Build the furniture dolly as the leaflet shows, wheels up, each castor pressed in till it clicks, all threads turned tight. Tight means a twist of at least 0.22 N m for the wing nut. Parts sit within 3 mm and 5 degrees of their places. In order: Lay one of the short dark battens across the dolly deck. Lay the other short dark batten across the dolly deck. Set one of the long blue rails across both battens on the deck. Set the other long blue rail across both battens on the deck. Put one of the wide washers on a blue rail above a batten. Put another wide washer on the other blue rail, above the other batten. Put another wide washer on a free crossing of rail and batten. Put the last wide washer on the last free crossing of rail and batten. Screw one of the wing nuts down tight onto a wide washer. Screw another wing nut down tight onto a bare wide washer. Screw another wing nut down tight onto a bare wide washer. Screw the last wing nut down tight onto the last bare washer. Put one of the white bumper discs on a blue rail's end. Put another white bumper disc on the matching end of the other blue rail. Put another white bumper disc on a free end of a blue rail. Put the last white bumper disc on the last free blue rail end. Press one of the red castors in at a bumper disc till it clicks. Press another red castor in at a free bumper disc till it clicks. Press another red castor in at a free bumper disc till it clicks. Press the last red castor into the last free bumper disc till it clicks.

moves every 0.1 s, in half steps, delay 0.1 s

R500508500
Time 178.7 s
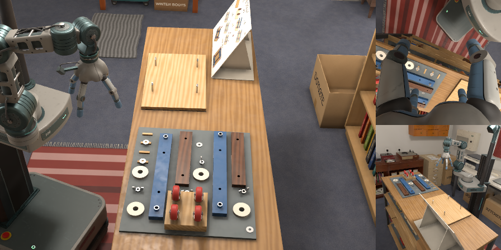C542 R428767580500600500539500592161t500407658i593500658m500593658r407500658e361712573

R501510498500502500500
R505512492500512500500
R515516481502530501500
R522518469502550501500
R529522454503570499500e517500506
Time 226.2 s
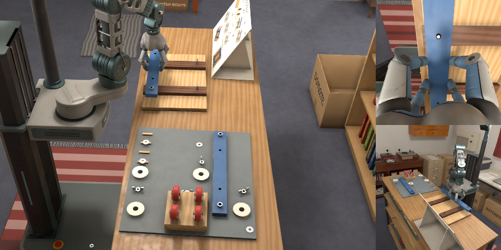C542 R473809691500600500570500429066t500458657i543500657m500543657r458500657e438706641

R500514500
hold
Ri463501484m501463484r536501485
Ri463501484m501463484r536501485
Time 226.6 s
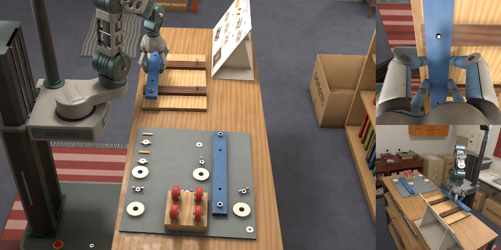C542 R473811691500600500570500429066t500458657i543500657m500543657r458500657e439706642

Ri463501484m501463484r536501485
Ri463501484m501463484r536501485
Ri463501484m501463484r536501485
Ri463501484m501463484r536501485
Rt500523492i463501483m501463483
Ri463501483m501463483r536501484
R500502500i463501484m501463484r536501485
R500508500i463501484m501463484r536501485
R500520500i463501484m501463484r536501485
R500528500i463501484m501463484r536501485
R500530500
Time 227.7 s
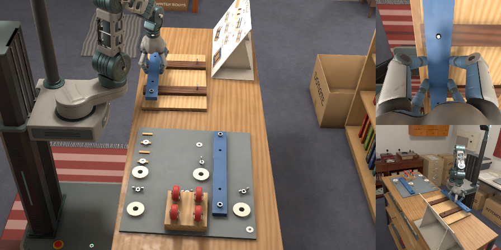C542 R473812691500600500570500429066t500458656i543500657m500543657r458500657e440706643

R500534500
hold
hold
R498524499
R498512499
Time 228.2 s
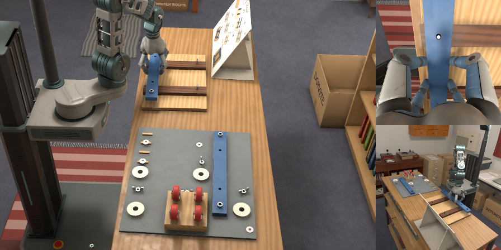C542 R473812691501600501570500429066t500458656i543500657m500543657r458500657e440706643

R500492500
R500474500
R498464499
R498466499
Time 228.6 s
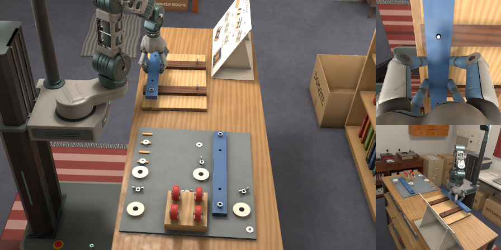C542 R473809691500600500570500429066t500458656i543500657m500543657r458500657e438706640

R501482498
hold
hold
hold
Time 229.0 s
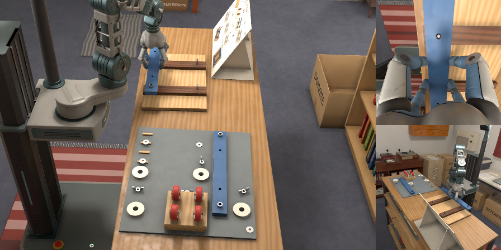C542 R473805691500600500570500429066t500458656i543500657m500543657r458500657e437706639

hold
hold
R499502502
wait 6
R500508500
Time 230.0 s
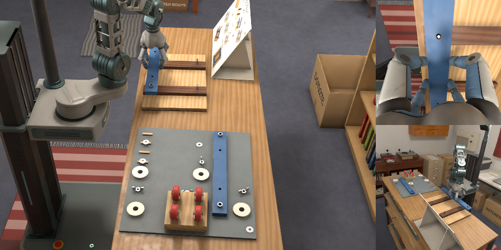C542 R473806691500600500570500429066t500458656i543500657m500543657r458500657e437706639

R500516500
R501520498
R499520497
R498518499
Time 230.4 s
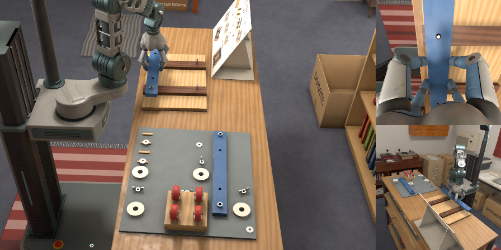C542 R473809691500600500570500429066t500458656i543500657m500543657r458500657e438706641

R500514500
R500508500
hold
hold
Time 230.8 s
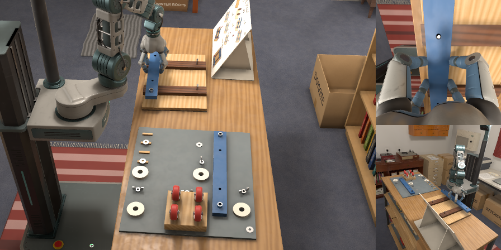C542 R473811691500600500570500429066t500458656i543500657m500543657r458500657e439706642

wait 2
R500514500
R500526500
R500530500
R500524500
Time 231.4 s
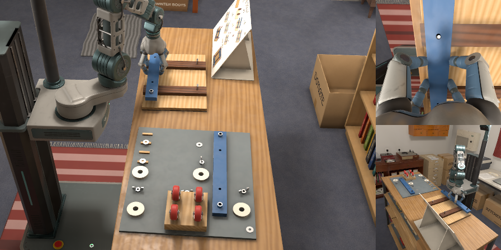C542 R473814691500600500570500429066t500458656i543500657m500543657r458500657e440707645

hold
R500504500
hold
hold
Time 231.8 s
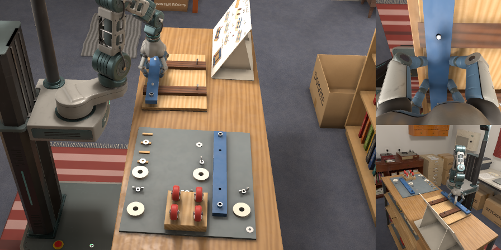C542 R473817691500600500570500429066t500458656i543500657m500543657r458500657e441707645

Rt500518494i472500490m500472490r528500490
Rt500506499i490500498m500490498r510500498
Rt500499500i501500500m500501500r499500500
Rt500497500i503500500m500503500r497500500
Rt500496500i504500500m500504500r496500500
hold
Rt500498500
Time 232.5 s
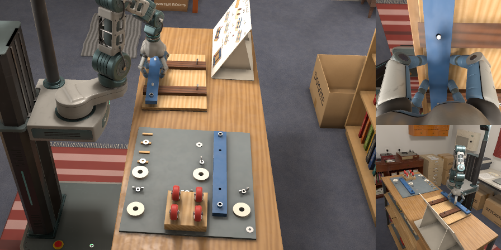C542 R473817691500600500570500429076t500453656i548500657m500548657r453500657e441707645

hold
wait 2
R500486500t500492500i508500500m500508500r491500500
R501470498t500492501
R504454490t500493501m500507500
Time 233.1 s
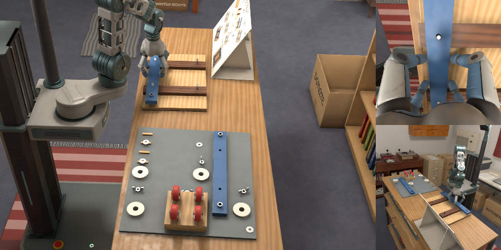C542 R473813691500600500570500429087t500447657i553500657m500553657r447500657e440707643

R511448476
R527464439
R544486402
R552500381
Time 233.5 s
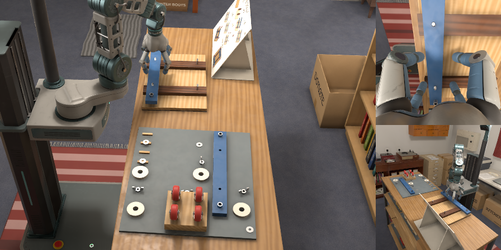C542 R478805679500600500570500429093t500444658i555500657m500556657r444500657e436706632

R554502378500502500500
R554502378
R554502378499502502500
R553504380
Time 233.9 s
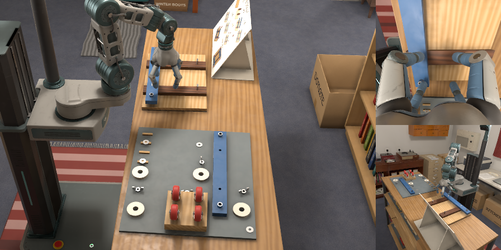C542 R490805653500600500570501428093t500444658i555500657m500556657r444500657e436706620

R555504381r499500500e514500456
R555502381498502499500e520500458
R554502378
R555502381
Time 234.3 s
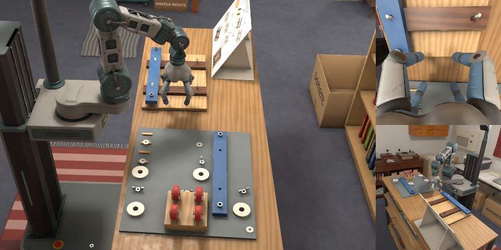C542 R501805627499600500569501428093t500444658i555500657m500556657r444500657e441706612

R555502381
R554502378498502499500
R554502378
R555502381
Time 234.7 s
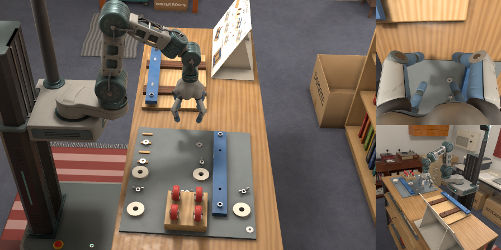C542 R513805601499600500569501427093t500444658i555500657m500556657r444500657e450707604

R553504380498502499500
R553506380
R555508381499502497500
R555510381
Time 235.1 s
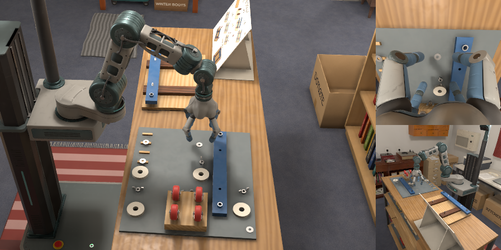C542 R525806575499600500568501427093t500444658i555500657m500556657r444500657e462712592

R555514381498502499500
R550516387
R546518399498502499500
R534514424
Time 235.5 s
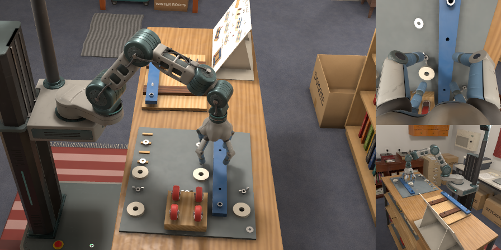C542 R535809551499600500567501426093t500444658i555500657m500556657r444500657e474721579

R522510455
R512506481
hold
hold
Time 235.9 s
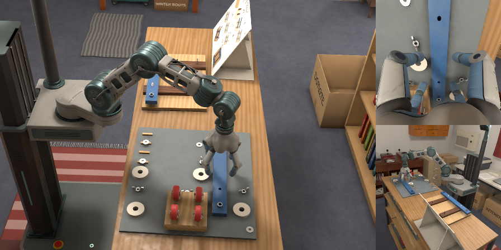C542 R538810544499600500567500426093t500444658i555500657m500556657r444500657e477725575

hold
hold
hold
hold
R501502503
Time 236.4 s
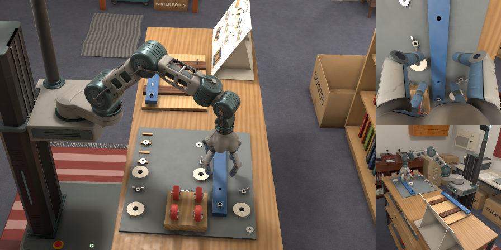C542 R538810545500600500567500426093t500444658i555500657m500556657r444500657e477725576

hold
hold
hold
R500502514
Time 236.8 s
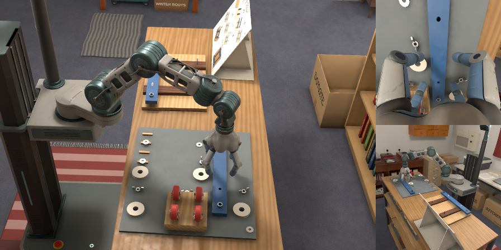C542 R538810545500600500567500426093t500444658i555500657m500556657r444500657e477725576

R502500534
R505500560
R506500575501500498500
R505502567
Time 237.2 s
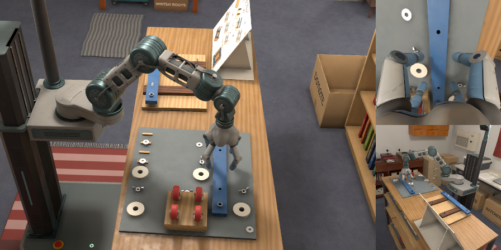C542 R539810556500600500567500426093t500444658i555500657m500556657r444500657e476722582

R501502546
R500502522
hold
hold
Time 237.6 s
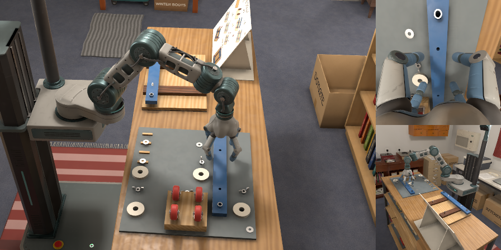C542 R540810562500600500567500426093t500444658i555500657m500556657r444500657e476721585

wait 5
R498502499
hold
hold
hold
R500516500
R499534502499502502500
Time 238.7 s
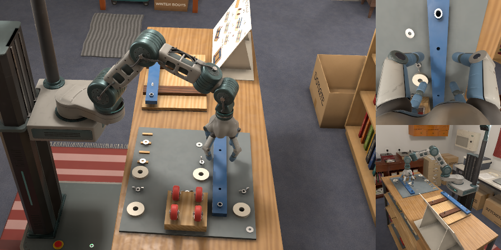C542 R539810562500600500567500426093t500444658i555500657m500556657r444500657e476721585

R499550502
R501558503
R500548500
R500532500
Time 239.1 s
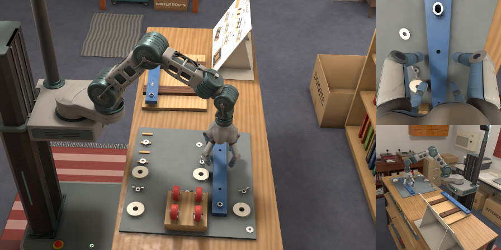C542 R539820562499600500566500425093t500444658i555500657m500556657r444500657e479724584

R500516500
hold
hold
hold
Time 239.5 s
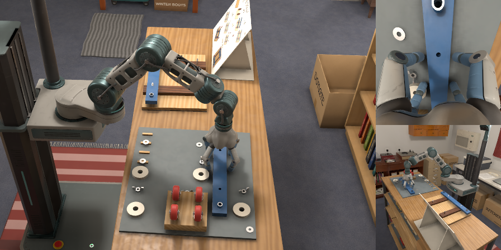C542 R539823562500600500566500425093t500444658i555500657m500556657r444500657e480724584

Rt500505500i495500500m500495500r505500500
hold
Rt500505500m500495500r505500500
Rt500505500i495500500m500495500r505500500
Rt500505500m500495500r505500500
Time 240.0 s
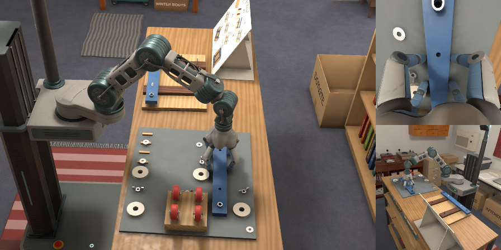C542 R539823562500600500566500425082t500450658i550500657m500551657r449500657e480724584

Rt500505500i496500500m500495500r505500500
Rt500505500i496500500m500495500r505500500
Rt500505500i496500500m500495500r505500500
Rt500500499i496500500m500501500r505500500
Rt500501500i499500500m500499500r501500500
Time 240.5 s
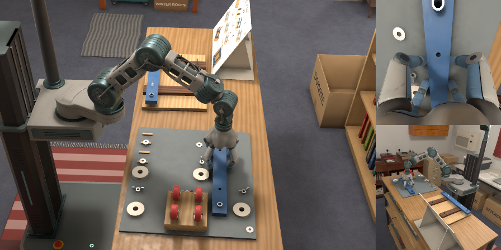C542 R539823562500600500566500425074t500455657i546500657m500547658r455500658e480724584

Rt500511497i486500497m500484496r514500496
Rt500521494i471500491m500469490r528500491
Rt500527490i461500484m500460483r538500484
Rt500525491m500462484
hold
Ri464500485
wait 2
R500486500
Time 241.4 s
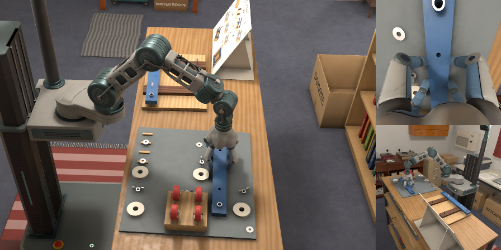C542 R539823562500600500566500425067t500458657i543500657m500544657r458500657e480724584

R500466504
R497446527
R492432554
R487428587500498500500e460462544
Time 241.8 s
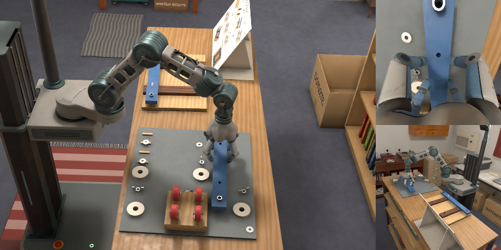C542 R539812568500600500566500425067t500458656i543500657m500544657r458500657e475720588

R483434608
R482454621
R483474631499498502500
R482488636
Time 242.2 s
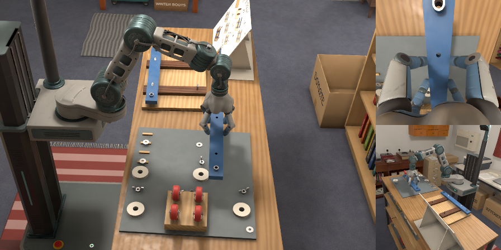C542 R535802593500600500567500426067t500458656i543500657m500544657r458500657e468713600

R482496633
R482500633
R480502635500498500500
R480502635
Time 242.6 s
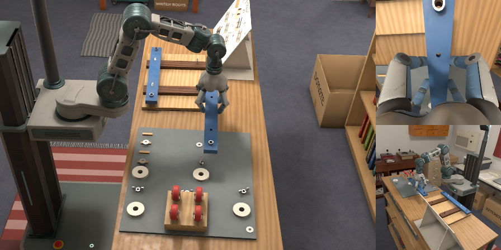C542 R531801622500600500568500426067t500458656i543500657m500544657r458500657e465711613

R482500633
R483500634502498501500
R480502635
R482502633500498500500
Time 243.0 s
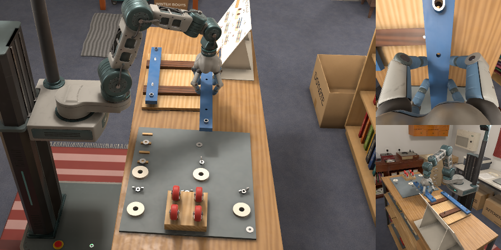C542 R527801651499600500568501427066t500458656i543500657m500543657r458500657e464711627

R482502633
R482506633500498500500
R482512633500498500500
R481516626
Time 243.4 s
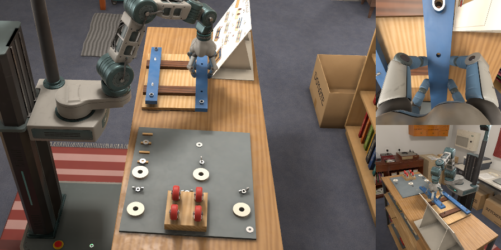C542 R523802679499600500569500427066t500458656i543500657m500543657r458500657e466714643

R483518615500498500500
R488514585
R493510552
R496506521
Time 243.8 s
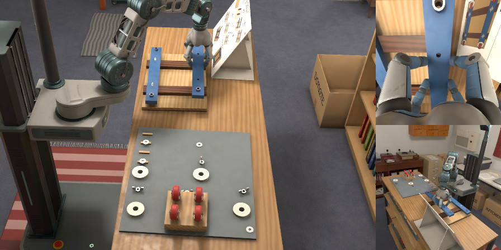C542 R520806698499600500569500428066t500458656i543500657m500543657r458500657e468718655

hold
hold
hold
Rt500523492i463500484m501462484
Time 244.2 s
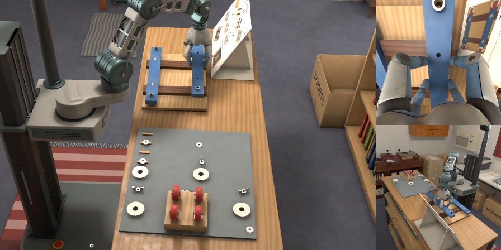C542 R520806699499600500569501428066t500458656i543500657m500543657r458500657e468718655

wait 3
Rm501463484
hold
Rm501463484
R500500500498500499500m501463484
Rm501463484
Rm501463484
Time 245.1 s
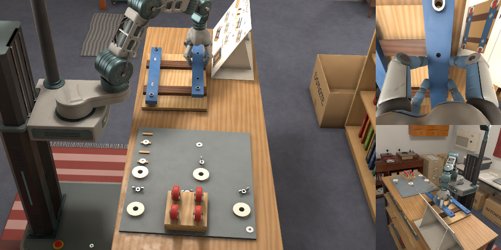C542 R520806699499600500570500428066t500458656i543500657m500543657r458500657e468718655

Rm501463484
R498508499497498501500m501463484
R498514499m501463484
R498518499m501463484
R501518498m501463484
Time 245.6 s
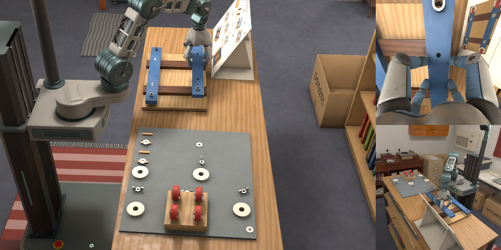C542 R520808699499600499570500429066t500458656i543500657m500543657r458500657e469719656

R501518498m501463484
R500518500m501463484
R498516499m502463484
R498514499m502463484
